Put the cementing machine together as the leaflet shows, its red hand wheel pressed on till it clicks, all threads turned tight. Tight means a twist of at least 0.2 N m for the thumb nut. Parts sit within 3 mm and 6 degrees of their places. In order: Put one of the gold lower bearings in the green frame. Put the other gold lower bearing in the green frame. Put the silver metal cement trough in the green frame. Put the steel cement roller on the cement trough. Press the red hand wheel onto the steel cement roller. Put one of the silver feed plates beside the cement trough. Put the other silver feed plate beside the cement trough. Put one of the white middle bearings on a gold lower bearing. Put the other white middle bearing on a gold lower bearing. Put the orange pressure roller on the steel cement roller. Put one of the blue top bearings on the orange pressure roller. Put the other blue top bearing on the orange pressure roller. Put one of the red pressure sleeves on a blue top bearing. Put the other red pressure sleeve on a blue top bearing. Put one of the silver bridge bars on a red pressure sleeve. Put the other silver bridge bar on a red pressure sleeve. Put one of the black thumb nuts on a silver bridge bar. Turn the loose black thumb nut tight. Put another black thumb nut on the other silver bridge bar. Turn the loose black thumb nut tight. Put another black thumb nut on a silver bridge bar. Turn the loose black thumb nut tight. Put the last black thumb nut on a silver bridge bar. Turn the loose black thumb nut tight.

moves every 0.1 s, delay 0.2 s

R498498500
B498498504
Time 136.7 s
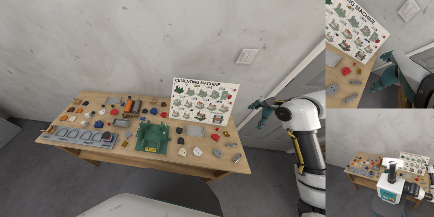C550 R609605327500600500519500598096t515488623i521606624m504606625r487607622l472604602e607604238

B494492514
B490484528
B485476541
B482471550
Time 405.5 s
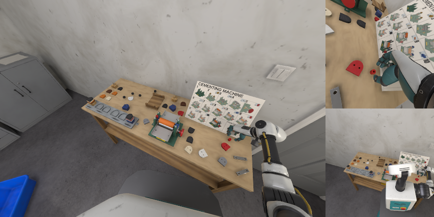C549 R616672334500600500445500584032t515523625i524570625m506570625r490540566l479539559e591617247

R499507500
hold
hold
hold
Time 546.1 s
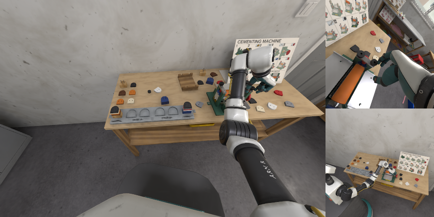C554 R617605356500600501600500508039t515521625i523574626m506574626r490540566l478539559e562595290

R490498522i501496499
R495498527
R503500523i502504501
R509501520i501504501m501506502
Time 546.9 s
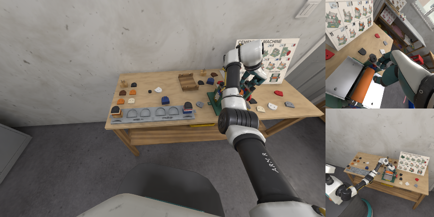C554 R616604368500600500600500508033t515521625i524571625m506566623r490540566l478539559e562583296

R507499474
R503500470m499502501
R497498474m498496499
R493499480m499495499
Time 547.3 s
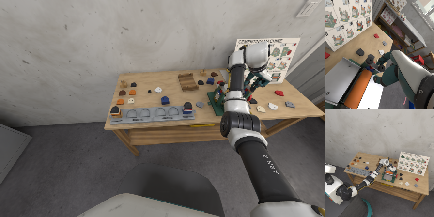C554 R619605362500600501600500509042t515521625i525574626m508581627r490540566l478539559e564590291

R489499488i498492499m499494499
R486499498i498491499m500495499
R485499507i499492499m500497499
R487498516i500494499
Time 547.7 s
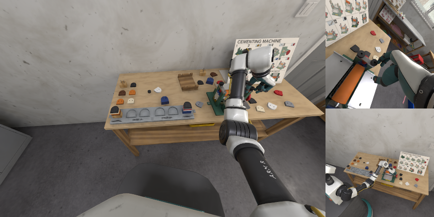C554 R617605356500600501600500508039t515521625i524574626m506574626r490540566l478539559e562595290

R490498522i501495499
R494498528
R502500524i502504501
R509500520i501504501m501506502
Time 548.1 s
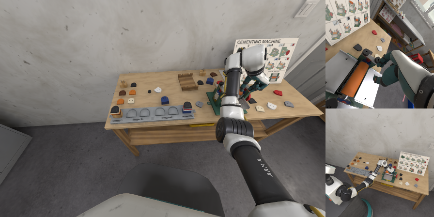C553 R613605362500600500600500507032t515521625i523566624m505569624r490540566l478539559e560589294

R513502511i501504501m501509503
R513501500m501510503
R511501490m501511504
R509500481i500502500m501511503
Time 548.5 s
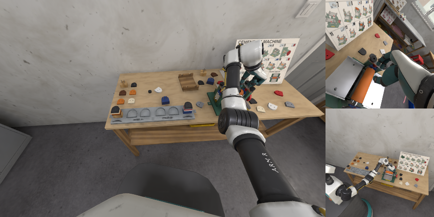C554 R616605368500600500600500508033t515521625i524571625m506566623r490540566l478539559e562583296

R507500474i500501500m500510503
R504500469m497504501
R502499478m498496500
R507500497m498494499
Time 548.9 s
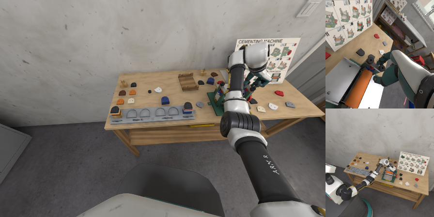C554 R619605362500600501600500509042t515521625i525574626m508581627r490540566l478539559e564590291

R509500511499492500500i498493499m499494498
R507500512499472500500i498494499m500495498
R503499504500454500500i499498500
R501498498501444500500i500501501
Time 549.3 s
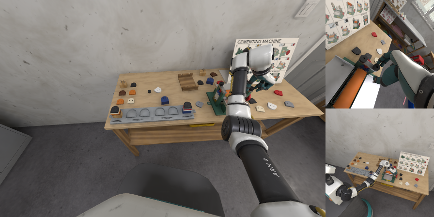C554 R622606362500600500599500515038t515521625i524572625m506574626r490540566l478539559e566590291

R500497497501441500500i501502500
R499497498501440500500
R499497500501440500500
R499497500501441500500
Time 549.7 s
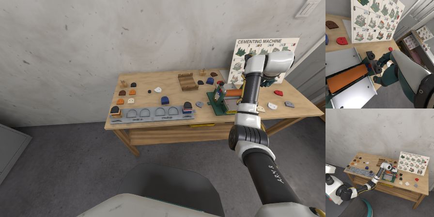C554 R622606363499600499565501576037t515521625i524572625m507573625r490540566l478539559e577597282

R499497499502450500500
R498497498502469500500
R498497498
hold
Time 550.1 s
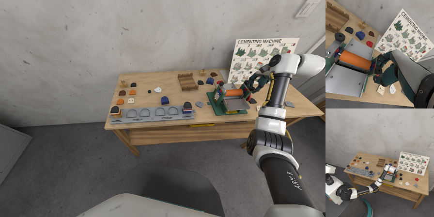C554 R622606363500600500499500600037t515521625i524572625m507572625r490540566l478539559e587592278

hold
R499499499500500500500t500505499i500498500m500497500
Rt500512499i500489500m500489500
Rt500511500
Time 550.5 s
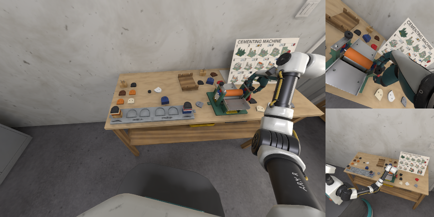C554 R622606363500600501494499600036t515521625i524572625m507572625r490540566l478539559e588592278

R499498499500502500500t500502500i499500500m500499500
R499498499500514500500t501508498i499499499m499497498r500500498l501501499
R499499500500528500500t502518494i499495498m499492496r500500497l501501497
R498499500500537500500t501513496i500495499m499494498
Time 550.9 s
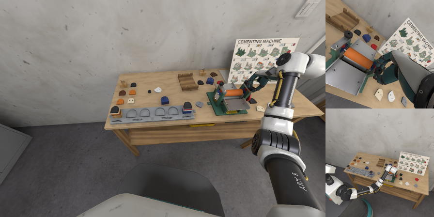C554 R622606363500600500496500600022t515529625i524566625m507566626r490540566l478539559e587593278

R498498501500539500500t502513496i499495499m500495498r500500497
R498498501500539500500t502515495i499494498m500495498r500500497l500500498
R498498501500538500500t503518494i499493498m500493497l500500498
R499497501500538499500t503521492i499492497m500492497r500500497l500501498
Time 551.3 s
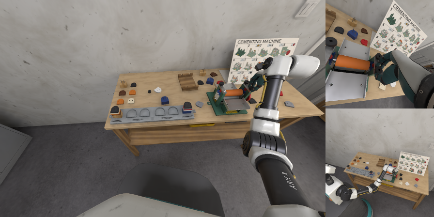C554 R622606363499600500542500591018t514531624i523565625m506564624r490540562l479540556e579597281

R499497501500539499500i499491497l501501498
R499497501500539499500t504524491i498489497m500489496r500501497l500501498
R500497501500539500500l500501498
R500497501500539500500t505524491r500501498
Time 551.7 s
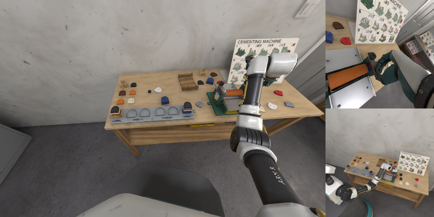C554 R623606363499600501581500559017t514532623i524564624m506564624r490540559l479541553e570595286

R500497501499539500500
R500497500499539500500r499501498l500501499
R500497500500537499500
R500497500500525499500
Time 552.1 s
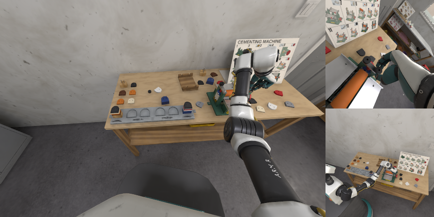C554 R623606363499600500599501512017t513531624i523563625m506563624r490541557l478541552e566586294

Rt507525490m499490496r500501499
hold
hold
R499498499
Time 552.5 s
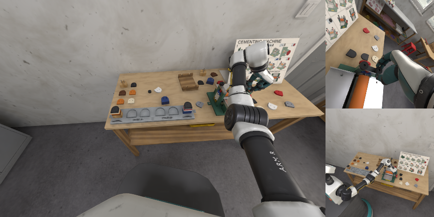C554 R623606363500600500599500483017t512531624i523563625m506563624r490542556l478542551e565579297

hold
hold
hold
R499498499
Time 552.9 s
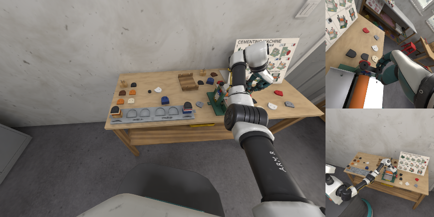C554 R623606363500600500599500483017t513532623i523564625m506563624r490543556l478542551e565579297

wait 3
Rt507523491m500491496
Rt503512497i499495499m500495499
Rt500499500i500501500m500501500
Rt500498500i500502500m500502500
Rt500496500i500504500m500504500
Rt501493500i500507500m500507500r500499502l500499502
Rt502492500i500505500r500499503l500499503
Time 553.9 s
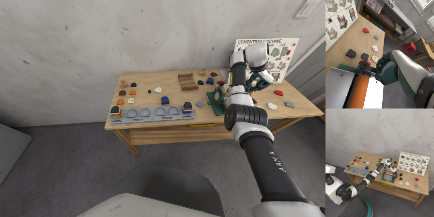C554 R623606363500600500599500484021t513529624i523565625m506565625r490543556l478542551e565579296

Rt502495500r500498507l501498506
Rr500500505l500499503
R498497498r500499503l501498504
R498496497t500500501r500500502l501499503
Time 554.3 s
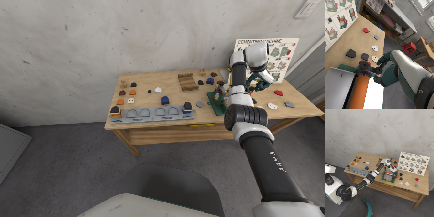C554 R623606363500600500599500483034t515522624i523571625m506571625r490541561l478540555e565579296

R498496497500490500500r500500502l501499503
R499497498500474500500r500500502
R499499498500460500500r500500502l500500501
R499498499501453500500
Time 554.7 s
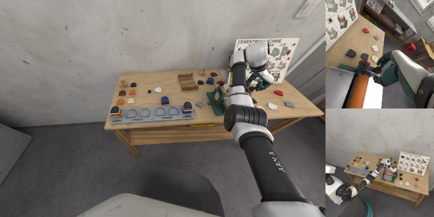C554 R622606363500600500600500491035t515522625i523571625m506572625r490541564l479539559e565584294

R499498499501450500500
R499498499501448500500
R499498499500448499500
R499498499500447499500
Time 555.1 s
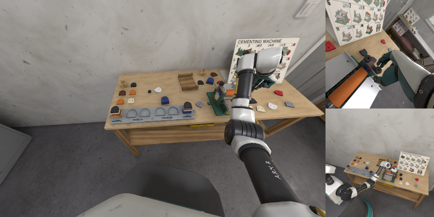C554 R623606363499600500586500551034t515522625i523571625m506572625r490541565l479539559e571596286

R499498499500447500500
R499498499501447501500
R499497499501453501500
R499497499501471501500
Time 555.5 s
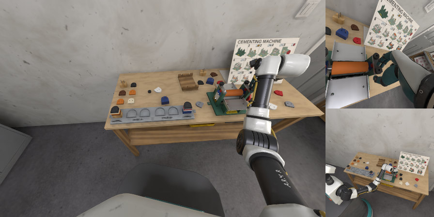C554 R622606363501600500533500594034t515522625i523571625m506572625r490541565l479539559e583596279

hold
R498498499500498500500
hold
R499498499
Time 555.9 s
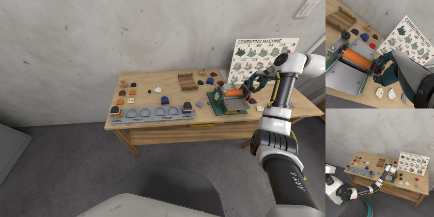C554 R622606363500600500499500600034t515522625i523571625m506572625r490541565l479539559e587593278

hold
R499499499
hold
R498500499
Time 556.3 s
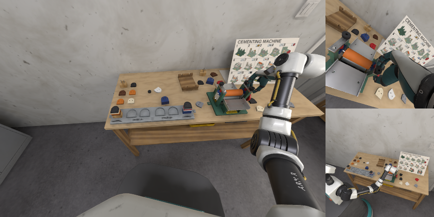C554 R622606363500600500499500600034t515522625i523571625m506572625r490541565l479539559e587593278

R498499499
hold
hold
Rt500506500i501493501m501493501
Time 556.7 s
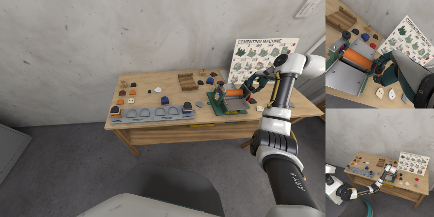C554 R622606363500600500499500600034t515522625i523571625m506572625r490541565l479539559e587593278

R499499499i501490501m501489501
Rt500506499i500493500m500493500
R499499499500503501500t500506499i500495499m500499499
R499499499499514501500t500505500
R498498499499527500500t500499500i500499500m500498499
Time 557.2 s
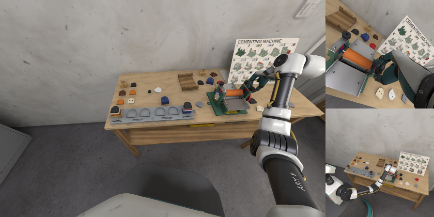C554 R622606363500600500500500600021t515528624i524563625m506565626r490541565l479539559e587593278

R498498499500535499500t501508498i499494499m499492498r500500499l500500499
R499498500500537499500t503518494i498489497m499487496r500500497l501500497
R500498499500538500500i498490497m499488496
R500498499499538500500r500500497
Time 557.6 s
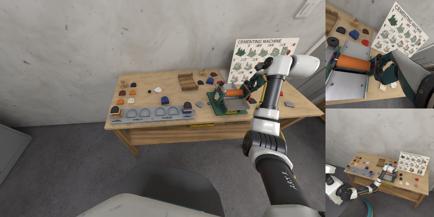C554 R622606363499600500539500592017t515531624i524560625m506564625r490541564l479539558e580597279

R501498498499538499500t503519493i498492497m500488495r500500497l501500497
R501498498499538499500t504521492i498491496m500486494
R501498498499538499500t505523491i498490496r500500497
R501498497499536499500r500501497l500500498
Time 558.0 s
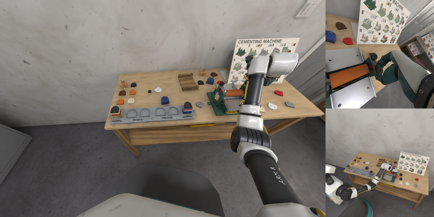C554 R622606363499600500579501562015t513532623i524559625m507565625r490541561l479539555e572596285

R501497497499528499500t507522492m498485494l500500498
R500497496500520500500
R501497496500515500500t509520493i498493497r499501498l500501499
R500497496499514500500
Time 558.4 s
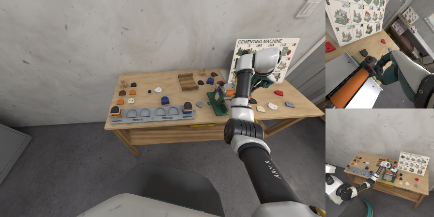C554 R622606363499600501596500528015t511532623i524558624m507565626r490541558l479539553e567591289

R500497496499514500500t510518494i498494498m499486494l500501499
R499498498500498500500i498495498r500501499l500501499
hold
Rl500501499
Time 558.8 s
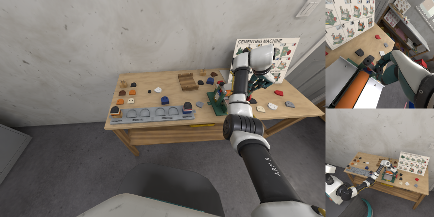C554 R622606363500600501599500516015t513532623i524558624m506565626r490542556l478540552e566589291

R499498498
hold
R499498499500500500500t508519493i498493497
hold
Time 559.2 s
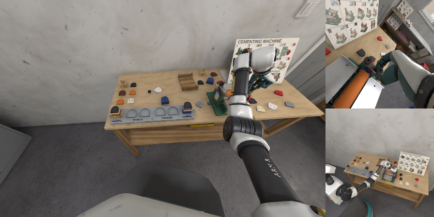C554 R622606364500600501598500522015t514532623i524558624m506565625r490543556l478541551e566590291

hold
hold
R499498499500500500500
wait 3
Ri498494498
Rt504509498i499497499m500493498
Rt500499500i500501500m500501500
Rt500498500i500502500m500502500
Rt500496500i500504500m500504500
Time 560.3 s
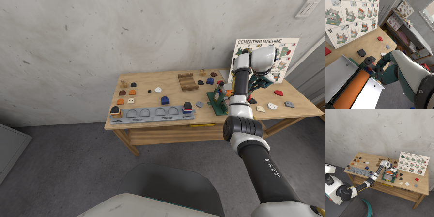C554 R622606364500600501597500522017t514531624i523559624m506566626r490543556l478541551e566590291

Rt501492500i500511500m500508499r500499502l500499502
Rt501491501i500513501r500499504l500499503
Rt501494501i500509501m500503500r500497505l501498506
Rr500499506l501500504
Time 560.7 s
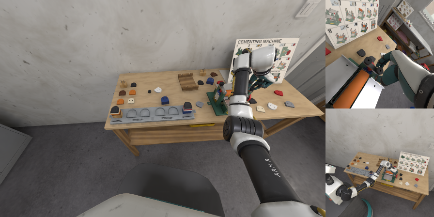C554 R622607364500600501598500522032t515523624i524569625m506573625r490542558l478541552e566590291

R498492499l501500502
R498484498r500500504l500500502
R496476499500499500500r500500502
R492473501500496500500r500500502
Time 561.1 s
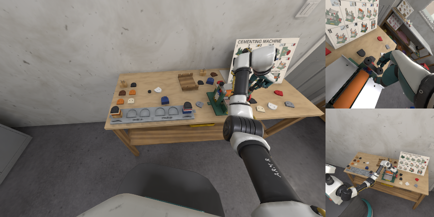C554 R622604364500600501598500522037t515521625i523572625m506573625r490541564l478540556e566589291

R485477504500490500500l500500502
R479487505500485500500r500500501
R474494507500481500500l501500501
R472498508500479500500
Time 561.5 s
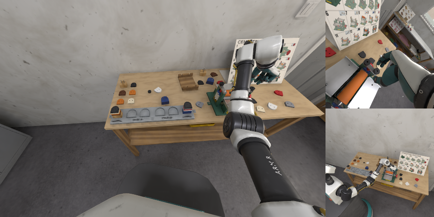C554 R618597365499600501595500533037t515521625i523572625m506573625r490540566l478540559e565587293

R473498508500479500500
R473498508500480500500
R472498508500480500500
R472498508500480500500
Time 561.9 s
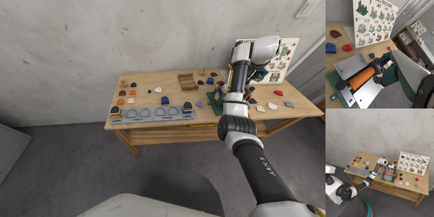C554 R608597369499600501582500557037t515521625i523572625m506573625r490540566l479540559e561590292

R472498508500480500500
R473498508500480500500
R473498508501479500500
R473499508501479500500
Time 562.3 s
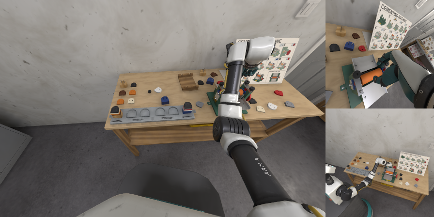C554 R597597372499600500564500577037t515521625i523572625m506573625r490540566l479540559e557592292

R473500507500480500500
R474501507500480500500
R475502507500480500500
R475505507500480500500
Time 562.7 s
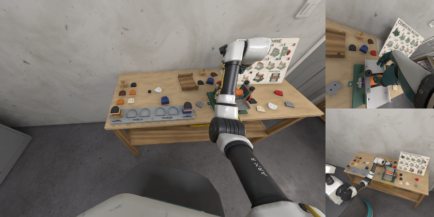C554 R588597376499600500541500591037t515521625i523572625m506573625r490540566l479540559e554593292

R474510508500480500500
R471517509500480500500
R469525509500479500500
R469532509501479500500
